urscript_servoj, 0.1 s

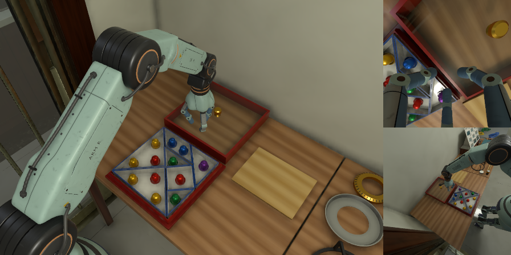R joints -9 45 78 -2 50 76, 572 90 110, -1 -1 -100, 41 -91 0, 42, tips 0 -29 146, 25 14 147, -25 14 147. Torso joints 276. Base. Camera -8 -378 920, 50 44 -75, 65 -76 -1
servoj([-0.1533, 0.7836, 1.3623, -0.0348, 0.8723, 1.3265])
rq_move(180)
set_thumb([0.000, -0.029, 0.146])
set_index([0.025, 0.014, 0.147])
set_middle([-0.025, 0.014, 0.147])
set_torso([0.276])
set_base([0.000, 0.000, 0.0000])

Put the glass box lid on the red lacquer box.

servoj([-0.1580, 0.9367, 1.0488, -0.0344, 1.0203, 1.3400])
set_index([0.026, 0.014, 0.147])
